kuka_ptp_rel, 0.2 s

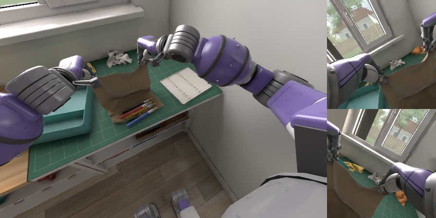R joints 70 48 -46 117 30 -57 47, 579 -120 192, 37 23 -90, 89 21 41, 0, tips 15 43 125, 21 51 126, 5 50 127, -12 47 122. L joints 81 40 -63 124 14 -77 72, 556 69 193, 40 -14 -90, -91 2 -41, 0, tips 19 -42 126, 22 -54 127, 6 -43 123, -13 -47 122. Torso joints 430. Base. Head -23 56. Camera 151 -28 499, 51 -22 -83, -40 -92 0

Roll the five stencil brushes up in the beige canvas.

R: PTP_REL {A1 0.34, A2 -0.54, A3 -0.28, A4 -1.28, A5 0.30, A6 0.42, A7 -0.56}
L: PTP_REL {A1 0.06, A2 -0.23, A3 -0.04, A4 -1.15, A5 0.25, A6 0.80, A7 -0.27}
L: SET_thumb({thumb_x 0.5, thumb_y -0.7, thumb_z -1.0})
SET_base({forward 18.5, left 2.1, turn_left 0.00})
